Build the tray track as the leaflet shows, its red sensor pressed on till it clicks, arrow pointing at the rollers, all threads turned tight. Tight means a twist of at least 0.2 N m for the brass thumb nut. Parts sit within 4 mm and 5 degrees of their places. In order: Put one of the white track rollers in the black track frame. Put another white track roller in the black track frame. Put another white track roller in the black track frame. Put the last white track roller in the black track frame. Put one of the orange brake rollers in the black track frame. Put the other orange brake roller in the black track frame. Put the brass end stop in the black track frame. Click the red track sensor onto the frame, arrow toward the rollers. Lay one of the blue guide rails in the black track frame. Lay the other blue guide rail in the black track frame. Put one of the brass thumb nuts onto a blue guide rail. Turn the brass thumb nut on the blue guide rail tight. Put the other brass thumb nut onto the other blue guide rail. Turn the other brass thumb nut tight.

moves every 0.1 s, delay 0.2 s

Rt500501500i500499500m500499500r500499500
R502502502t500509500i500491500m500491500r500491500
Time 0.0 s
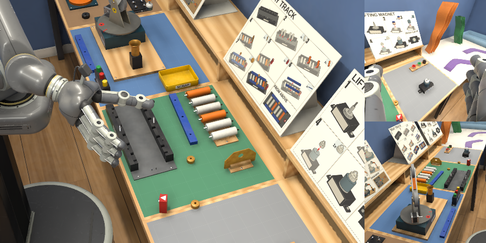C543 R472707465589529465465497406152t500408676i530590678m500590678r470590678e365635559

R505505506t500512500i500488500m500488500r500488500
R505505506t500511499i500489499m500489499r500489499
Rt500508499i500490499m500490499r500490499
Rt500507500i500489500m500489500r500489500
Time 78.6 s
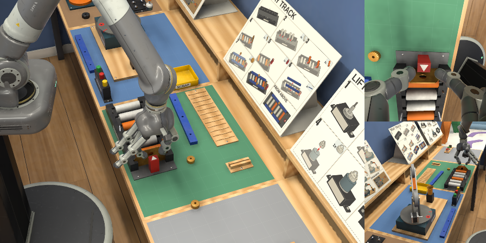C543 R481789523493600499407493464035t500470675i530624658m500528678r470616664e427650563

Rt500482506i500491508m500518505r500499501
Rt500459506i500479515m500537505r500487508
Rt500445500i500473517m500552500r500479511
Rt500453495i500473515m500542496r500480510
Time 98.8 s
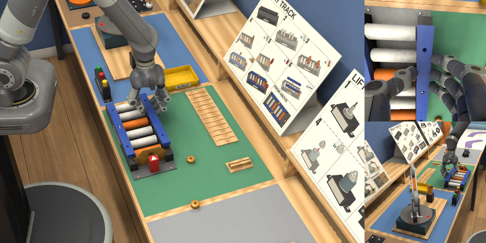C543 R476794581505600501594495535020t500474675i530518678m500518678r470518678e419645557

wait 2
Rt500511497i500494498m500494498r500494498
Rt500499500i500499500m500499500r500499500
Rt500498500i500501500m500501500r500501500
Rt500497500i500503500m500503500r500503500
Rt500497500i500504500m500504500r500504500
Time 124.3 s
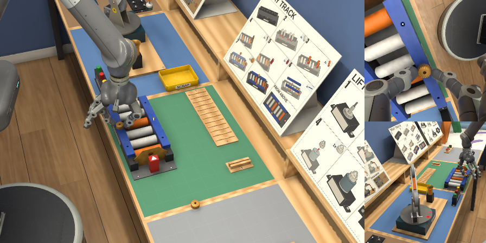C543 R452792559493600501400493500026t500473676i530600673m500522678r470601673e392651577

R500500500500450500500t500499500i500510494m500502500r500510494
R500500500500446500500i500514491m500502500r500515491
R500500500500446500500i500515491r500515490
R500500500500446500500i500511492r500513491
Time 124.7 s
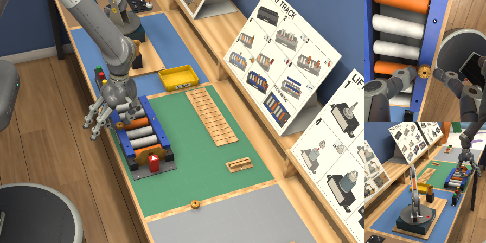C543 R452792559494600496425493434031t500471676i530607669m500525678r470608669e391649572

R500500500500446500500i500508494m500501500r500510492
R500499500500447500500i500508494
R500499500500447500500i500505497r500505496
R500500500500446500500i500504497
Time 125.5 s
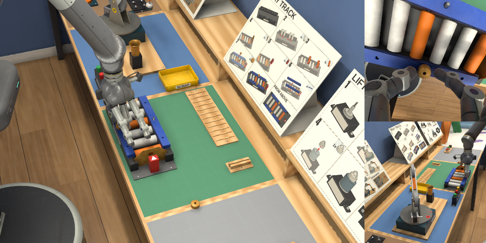C543 R452792559505600495573493432032t500471676i530624657m500527678r470625657e388645560

R500500500500451500500
R500500500500451500500
R500500500500451500500
R500500500500451501500
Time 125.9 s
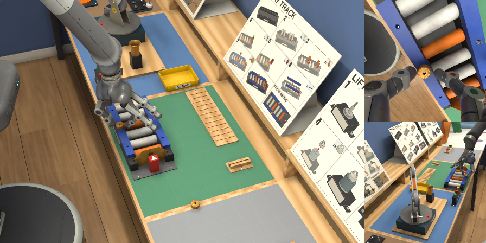C543 R452792559508600499600492502032t500471676i530624657m500527678r470625657e387645551

R499500499500451501500
R500500499501451500500
R500500500501451500500
R500500500500451500500
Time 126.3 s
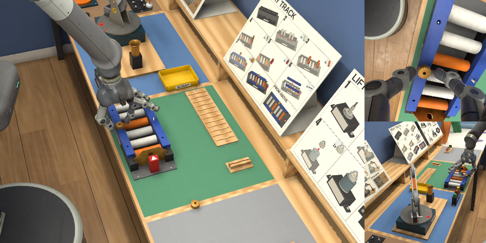C543 R452792559506600504571493570032t500471676i530624657m500527678r470625657e388646542

R500500500500450500500
R500500500500449501500
R500501500500448501500
R501501500500447500500
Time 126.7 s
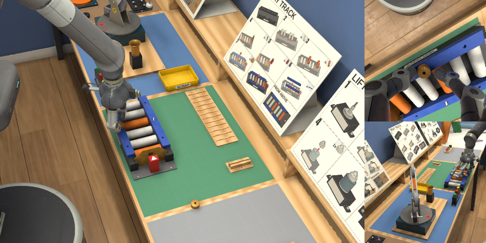C543 R452792559502600507511493599032t500471676i530624657m500527678r470625657e389647536

R500500500500446500500
R500500500500446500500
R500500500500446500500
R500500500500448500500
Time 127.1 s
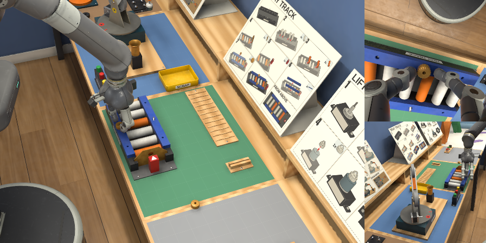C543 R452792559495600505427493568032t500471676i530624657m500527678r470625657e393652526

R500500500500458500500
R500500500500470500500
R500500500500484500500
hold
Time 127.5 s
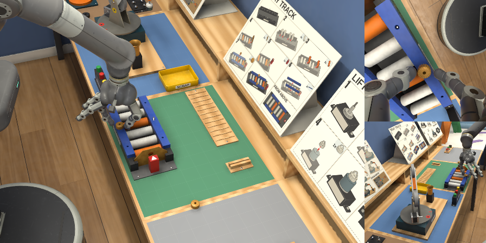C543 R452792559493600502401493510032t500471676i530624657m500527678r470625657e395655521

hold
Rt500505500m500496500
hold
Rt500505500m500495500
Rt500501500m500495500
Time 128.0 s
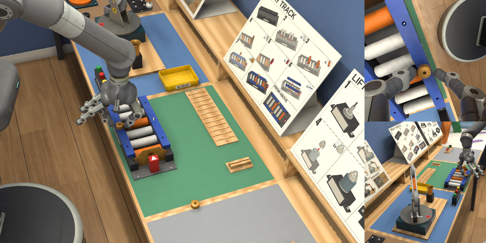C543 R452792559493600501400493506029t500473676i530624657m500525678r470625657e395655521

Rm500495500
Rm500495500
Rt500504499i500500501m500498499r500499501
Rt500507498i500496504m500494498r500495505
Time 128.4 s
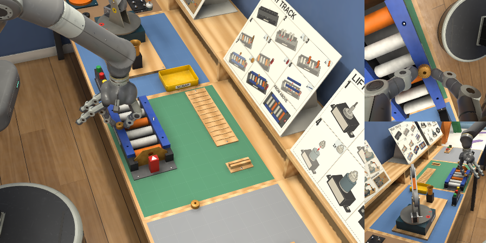C543 R452792559493600501400493506023t500474676i530624657m500520678r470625657e395655521

R500500500500502500500i500493506r500493506
R500500500500511500500t500507498i500493506m500493498r500493506
R500500500500524500500i500492506r500492506
R500500500500539500500i500492506r500495503
R499500500500550500500i500492506r500497502
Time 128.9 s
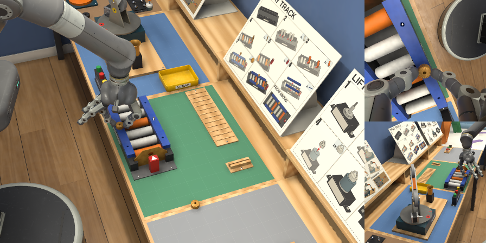C543 R452792559493600502402493519021t500476676i530618662m500520678r470616665e395654522

R499500500500554500500i500492505
R500500500500555500500i500492505r500503498
R500500501500554500500
R500500501500553500500i500493504
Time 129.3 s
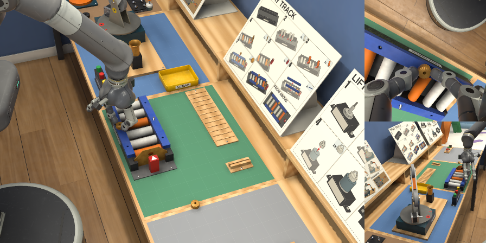C543 R452792559496600506442493581021t500476676i530609669m500520678r470608671e392651529

R500500500500552500500
R500500501500550500500
R500500501500550500500
R500500501500550500500
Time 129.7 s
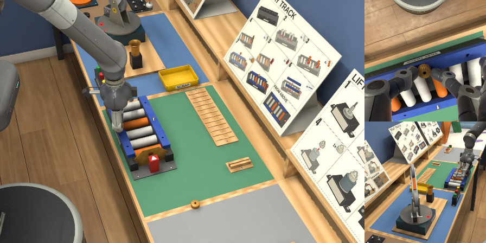C543 R452792559501600507510493599021t500476676i530602673m500520678r470609670e390648535

R500500501499549500500
R500500500499548500500
R500500501500548500500
R500500501500548500500
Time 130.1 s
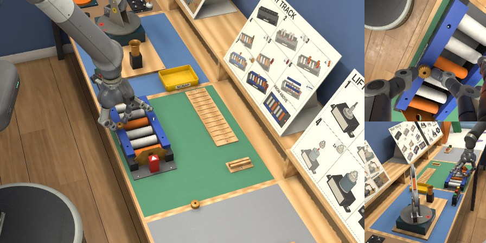C543 R452792559506600503581494558021t500476676i530601673m500520678r470609670e388645546

R500500500500548500500
R500500500500549500500
R501500500499549500500
R501500501499550500500
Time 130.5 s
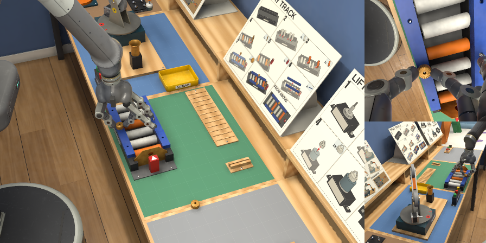C543 R452792559506600499599494487021t500476676i530601673m500520678r470609670e388645554

R500500500499552500500e502502515
R500500500500553500500
R500500500500554500500
R500500500499555500500
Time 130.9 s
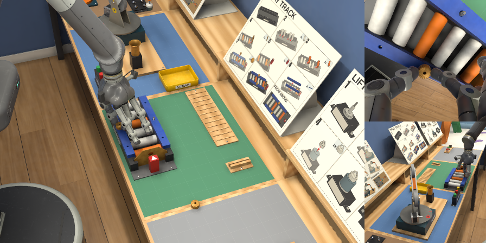C543 R452792559503600494560493420021t500476676i530601673m500520678r470609670e389646561

R500500500499555500500
R500500500500555500500
R500500500500555500500
R500500500499555500500
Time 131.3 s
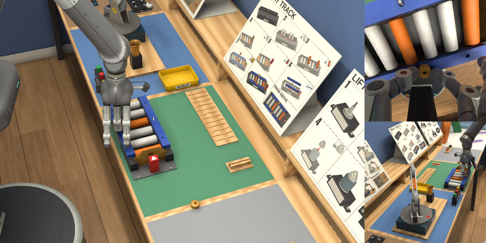C543 R452792559498600493480493402021t500476676i530601673m500520678r470609670e391648568

R500500500499555500500
R500500500500555500500
R500500500500555500500
R499500500499548500500
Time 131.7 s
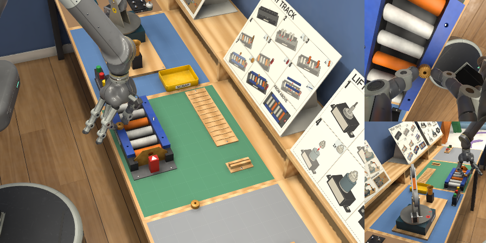C543 R452792559493600496419493442021t500476676i530601673m500520678r470609670e392649573

R499500500499536500500e500501506
R499500500500521500500
R499500500500508500500
hold
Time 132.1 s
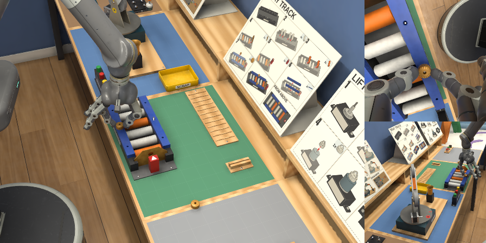C543 R452792559493600501401493513021t500476676i530601673m500520678r470609670e392651577

hold
Rt500505498i500499500m500493497
Rt500502500m500497499r500501499
R500499500500498500500t500499500i500501500m500501500r500501500
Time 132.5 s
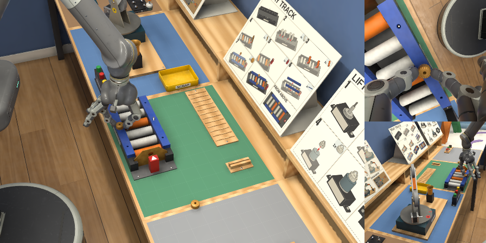C543 R452792559493600501402493517021t500476676i530601674m500520678r470609670e392651577

R500499500500495500500t500499500i500501500m500502500
R500500500500492500500t500497500m500503500r500501499
R500500500500483500500t500496500m500504500
R500500500501471500500m500504500
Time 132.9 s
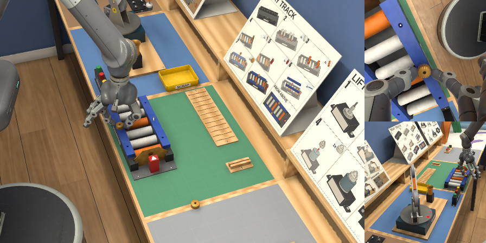C543 R452792559493600501401493510025t500474676i530601673m500522678r470609670e392651577

R500499499501459500500i500504498m500504500r500502499
R500499499500450500500t500500499i500513492r500509493
R500500500500446500500i500516490r500512491
R500500501500446500500i500514490r500511491
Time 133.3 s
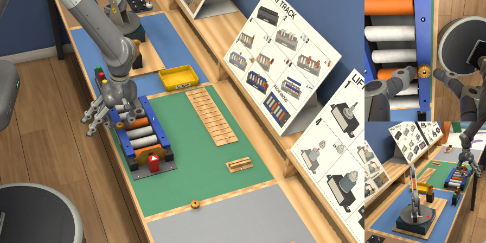C543 R452792559493600497412493452032t500471676i530605671m500526678r470612667e392649573

R500500500500446500500i500511491
R500500500500446500500
R500500500501446500500i500504497r500504497
R500500500501446500500
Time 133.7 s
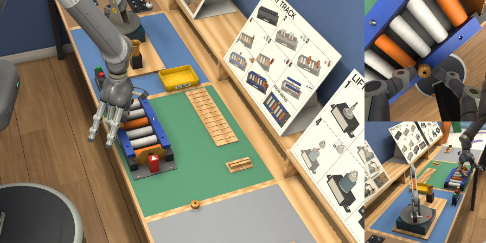C543 R452792559498600493477493403032t500471676i530617664m500527678r470622660e390647568

R500500499500446500500
R500500500500447500500i500505496
R500500500500448500500i500505496
R500499500500449500500i500505496
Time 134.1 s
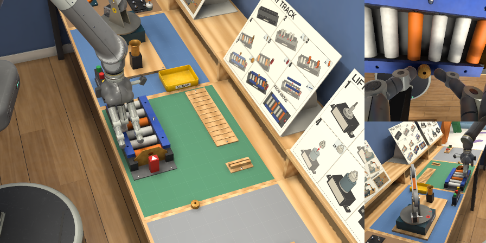C543 R452792559503600494557493418032t500471676i530620661m500527678r470624657e389646561

R500499500500449501500
R500500500500450501500
R500501500501451500500
R500500499501451500500
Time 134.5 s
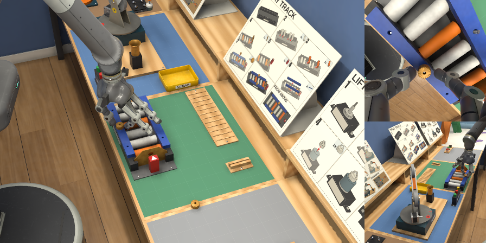C543 R452792559506600497598493483032t500471676i530624657m500527678r470624657e388645554

R500500499500452500500
R500500500500451501500
R500500500501451501500
R500500499501451500500e503505476
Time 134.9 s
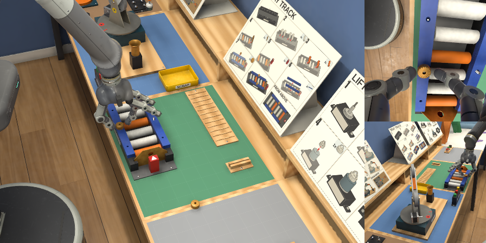C543 R452792559506600502588493547032t500471676i530625657m500527678r470624657e388645548

R499500500500451500500
R500500500500450500500
R500500500500449501500
R500501500500447501500
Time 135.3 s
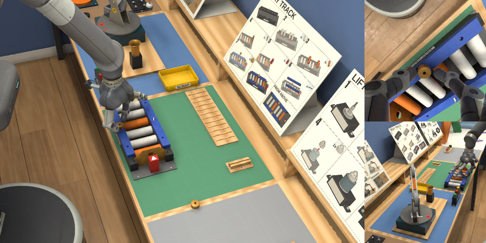C543 R452792559502600506522494597032t500471676i530625657m500527678r470624657e390647536

R500500500501447500500
R500500500501447500500
R500500499500446500500
R500501500500446500500
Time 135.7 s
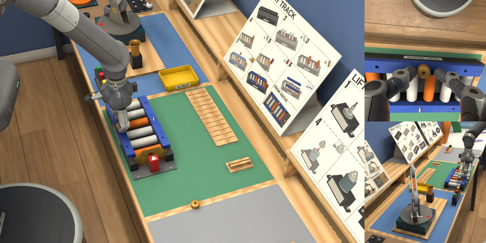C543 R452792559497600506452493588032t500471676i530625657m500527678r470624657e392650530

R500501501500448500500
R501500500500458500500
R501499500500470500500
R500500500500484500500
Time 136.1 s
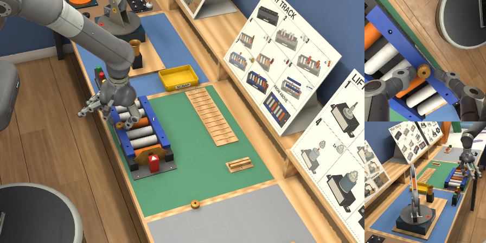C543 R452792559493600502402493520032t500471676i530625657m500527678r470624657e395654522

hold
hold
hold
Rt500504500m500495500
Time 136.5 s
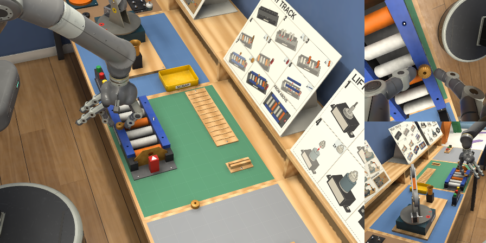C543 R452792559493600501400493506032t500471676i530625657m500527678r470624657e395655521

hold
Rt500504500m500495500
Rt500504500m500495500
Rt500499500m500495500
Rt500500501m500499500
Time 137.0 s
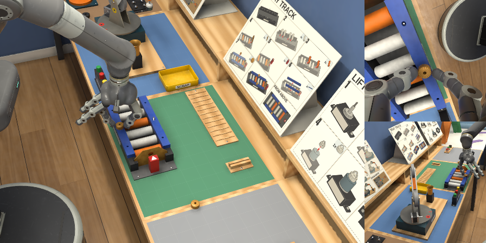C543 R452792559493600501400493507024t500475676i530625657m500522678r470624657e395655521

Rt500503499i500498502m500495498r500498502
Rt500506498i500493506m500493497r500493506
R500500500500506500500
R499499500500517500500t500506498i500492506m500493497r500492506
R499499500500531500500i500492506m500493498r500492506
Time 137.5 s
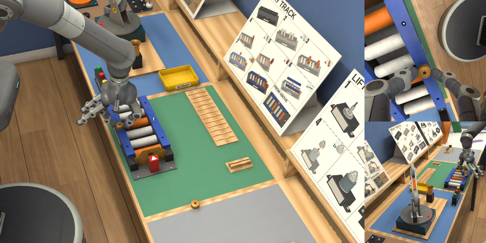C543 R452792559493600501401493510021t500475676i530620661m500520678r470620661e395655521

R500500500500545500500i500492506r500492506
R500499500499553500500i500492505r500492505
R499499500499555500500i500492505r500492505
R499500500500555500500i500494504r500493504
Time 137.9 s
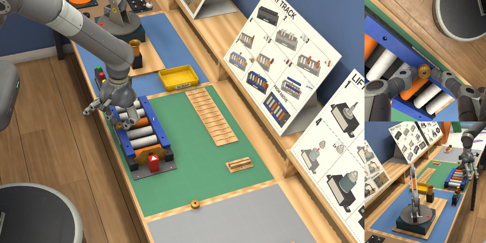C543 R452792559495600504426493567021t500475676i530611668m500520678r470611668e393652526

R499500500500554500500i500493504r500493504
R500499500500552500500
R500499500500550499500i500497501r500496502
R499500500500550499500i500497501
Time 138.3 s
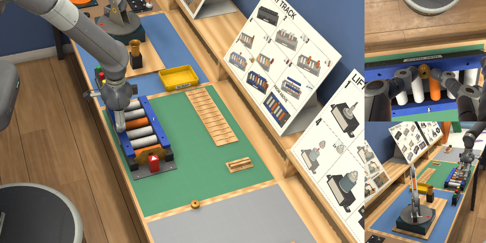C543 R452792559500600506500494600021t500475676i530603673m500520678r470602673e391648534

R500499500500550500500
R500499500500550500500
R500500500499549500500
R500500500499548500500
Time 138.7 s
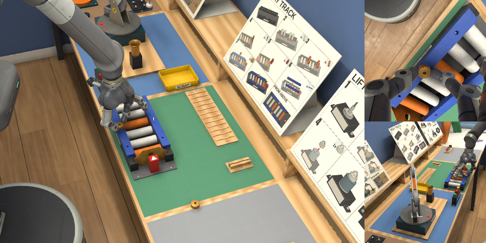C543 R452792559505600504569494572021t500475676i530600674m500520678r470601673e389646542

R500499500500548500500
R500499500500548500500
R500499500499549500500
R500500500499550500500
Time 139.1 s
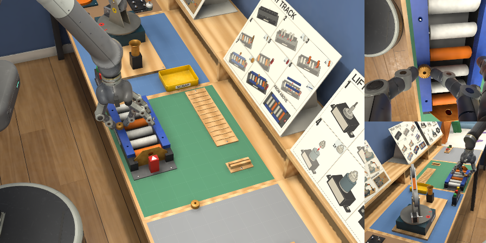C543 R452792559506600500600494506021t500476676i530600674m500520678r470601673e388645551

R500500500499550499500
R500499500500551499500
R500499500500552500500e502502513
R500500500500554500500
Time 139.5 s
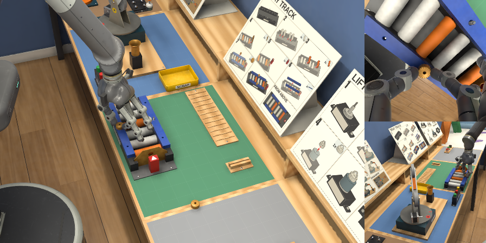C543 R452792559504600495575493434021t500476676i530600674m500520678r470601673e388645559

R500500500499555500500
R499500500499555500500
R500500500499555500500
R500500500500555500500
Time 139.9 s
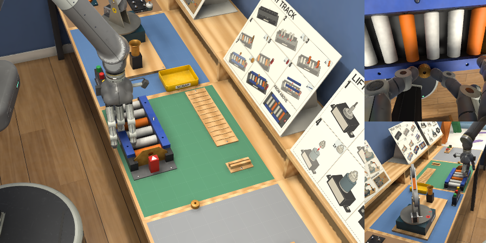C543 R452792559499600493512493401021t500476675i530600674m500520678r470601673e390646563

R499500500500555499500
R499500500499555500500
R500500500499555500500
R500500500500555500500e502503509
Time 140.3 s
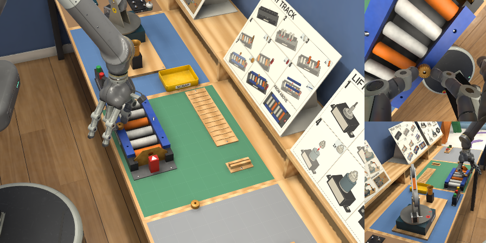C543 R452792559494600496426493434021t500476676i530600674m500519678r470601673e391649572

R499499500500552500500
R500500500500542500500
R500500500499529500500
R499500500499514500500
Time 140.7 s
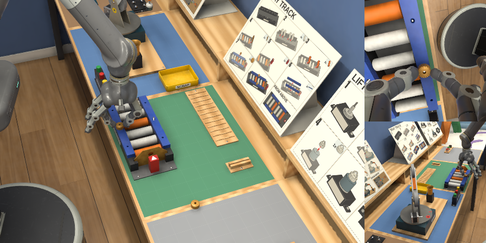C543 R452792559493600501400493504021t500476675i530600674m500519678r470601673e392651576

R499500500500504500500
hold
hold
R500499500500498500500t500503499m500495498
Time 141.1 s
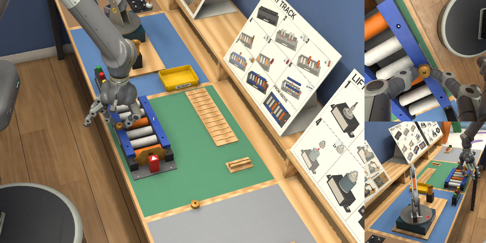C543 R452792559493600502402493517021t500476676i530600674m500519678r470601673e392651577

R500499500500497500500t500501500m500499500
R500499500500496500500t500499500m500501500
R500499500500493500500t500498500m500503500
R500500500500483500500t500497500m500504500
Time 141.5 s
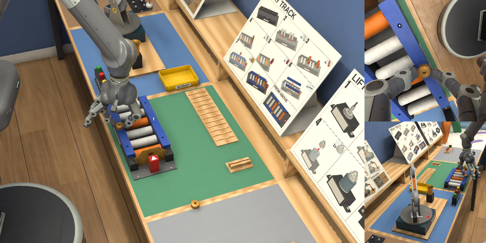C543 R452792559493600501401493513022t500475676i530600674m500520678r470601673e392651577

R500500499500472500500t500496500m500504500
R500500499500462500500
R500500500500455500500t500499500i500510494m500503500r500510494
R500500500500452500500i500517490r500515490
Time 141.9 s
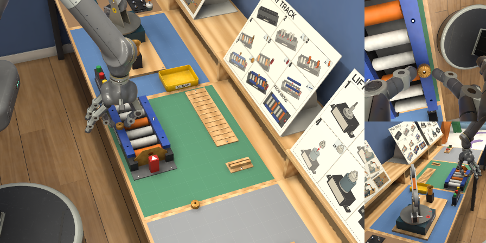C543 R452792559493600498404493473030t500471676i530600674m500524678r470601673e392650574

R500500500501452500500i500519488m500502500r500519488
R500500500501453500500i500515489r500515489
R500500500500453500500i500509493r500509493
R500500500500452500500i500506495r500504496
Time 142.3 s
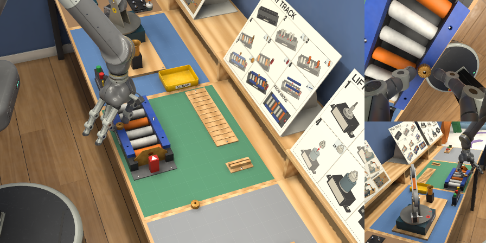C543 R452792559496600495447493415032t500471676i530618662m500526678r470620661e391648570

R500500500500454501500r500505496
R500500499500462501500r500505496
R500500500500471500500i500501499r500505496
R500500500500484500500r500504497
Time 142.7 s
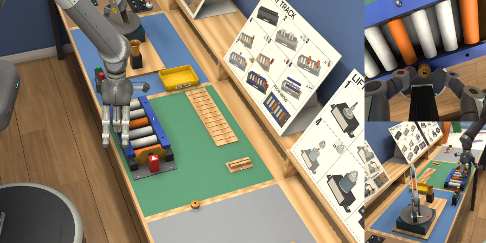C543 R452792559499600493512493401032t500471676i530624658m500526678r470621660e390647565

hold
hold
hold
Rt500505500m500494500
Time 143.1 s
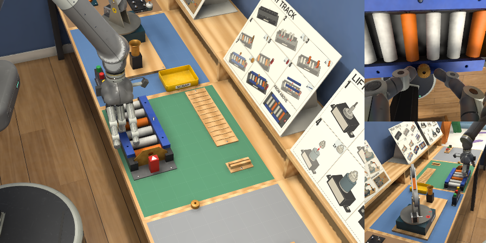C543 R452792559500600493526493404032t500471676i530625657m500526678r470624657e390646564

hold
Rt500505500
Rt500501500m500494500
Rt500499500m500494500
R500500500t500502499m500498499
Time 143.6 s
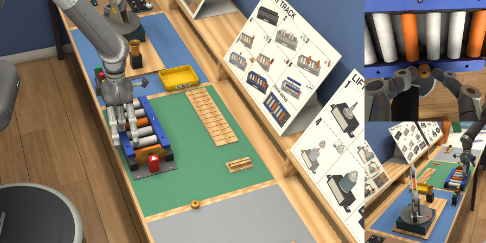C543 R452792559500600493526493404023t500475676i530625657m500521679r470625657e390646564

Rt500511496i500497503m500487494r500497503
Rt500519493i500493506m500475488r500493506
Rt500524490m500467483
Ri500492506r500492506
R500500500501506500500t500522491i500492506r500492506
